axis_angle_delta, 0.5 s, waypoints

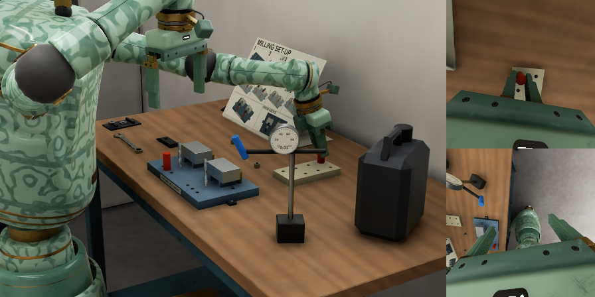R 397 -334 333, -1 0 -100, -61 -79 0, 110. L 709 123 51, 27 12 -95, 42 -91 0, 18. Base. Camera 525 -1628 716, -3 93 -35, 100 3 -1

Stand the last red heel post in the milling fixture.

right position: 0.0 0.0 0.0; rotation: -0.49 -0.11 0.86 0.4
left position: -1.1 -0.5 2.9; rotation: 0.98 0.04 0.21 0.7; gripper: 0.0
base: -0.1 0.1 0.0
